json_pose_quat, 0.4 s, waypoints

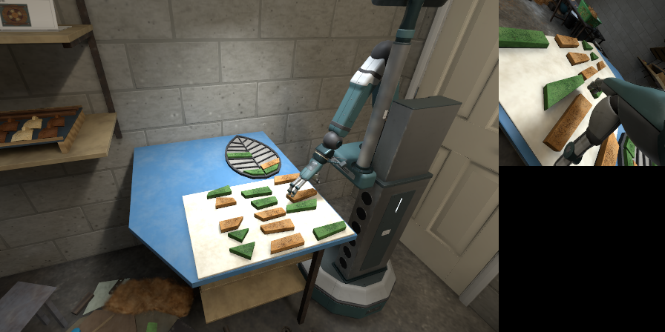R -17 404 47, 8 2 -100, -27 96 0, 96, tips 15 -32 110, 21 125 111, 4 126 112. Base. Camera -736 914 711, 79 -28 -54, -32 -95 2
{"arm": {"position": [-0.017, 0.404, 0.047], "rotation": [0.041, -0.135, 0.990, 0.007], "gripper": 0.096, "thumb": [0.015, -0.032, 0.110], "index": [0.021, 0.125, 0.111], "middle": [0.004, 0.126, 0.112]}, "base": [0.000, 0.000, 0.000]}

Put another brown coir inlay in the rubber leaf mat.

{"arm": {"position": [-0.017, 0.404, 0.024], "rotation": [0.041, -0.135, 0.990, 0.006]}}
